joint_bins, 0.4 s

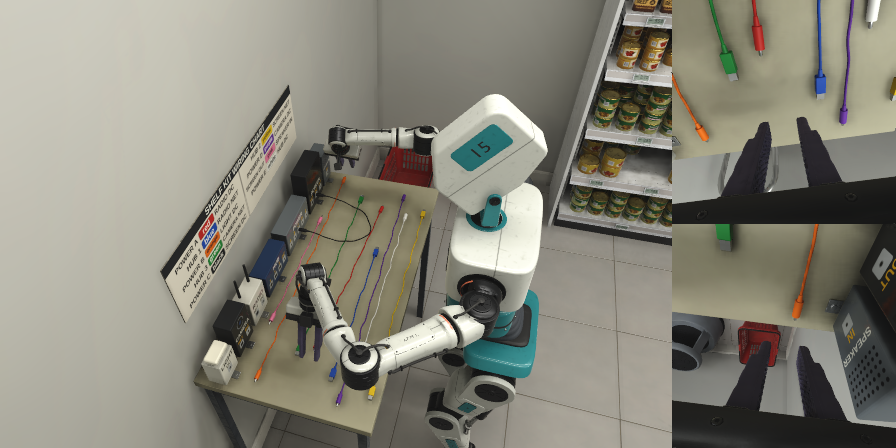R joints 84 39 -83 51 54 -92 101, 615 -505 96, 6 -50 -86, 100 2 5, 32. L joints 93 46 -96 99 79 -104 142, 473 320 96, -1 37 -93, -100 -1 1, 32. Torso joints 372. Base. Camera 81 1013 1431, 26 -64 -72, -95 -31 -6

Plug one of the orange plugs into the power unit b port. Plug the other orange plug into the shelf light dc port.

128 128 128 128 128 128 128 64 131 121 130 104 127 127 109 64 128 128 128 128
